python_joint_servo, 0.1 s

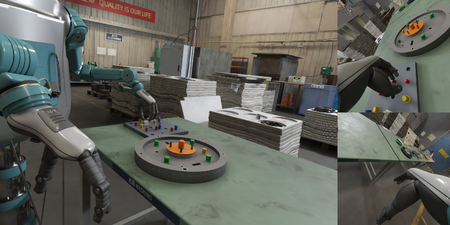R joints 19 11 -11 120 6 -96 15, 473 -206 137, 0 0 -100, 100 0 0, 96, tips 15 -12 123, 21 106 124, 4 106 125. L joints -43 35 44 122 56 -56 -5, 268 498 83, 0 0 -100, -99 -10 -1, 24, tips 15 -27 124, 24 -67 125, 7 -67 125. Torso joints 353. Base. Camera 693 -434 342, -31 93 -21, 94 34 9
right.servo_j([0.335, 0.196, -0.199, 2.103, 0.100, -1.667, 0.270])
right.gripper.move(0.096)
right.move_thumb(0.015, -0.012, 0.123)
right.move_index(0.021, 0.106, 0.124)
right.move_middle(0.004, 0.106, 0.125)
left.servo_j([-0.748, 0.613, 0.763, 2.126, 0.970, -0.977, -0.094])
left.gripper.move(0.024)
left.move_thumb(0.015, -0.027, 0.124)
left.move_index(0.024, -0.067, 0.125)
left.move_middle(0.007, -0.067, 0.125)
torso.move(0.353)
base.move(0.000, 0.000, 0.000)

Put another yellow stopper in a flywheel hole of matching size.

right.servo_j([0.336, 0.196, -0.200, 2.102, 0.098, -1.667, 0.270])
left.servo_j([-0.822, 0.565, 0.803, 2.081, 1.049, -0.915, -0.213])
left.move_thumb(0.015, -0.028, 0.124)
left.move_index(0.024, -0.066, 0.125)
left.move_middle(0.007, -0.068, 0.125)
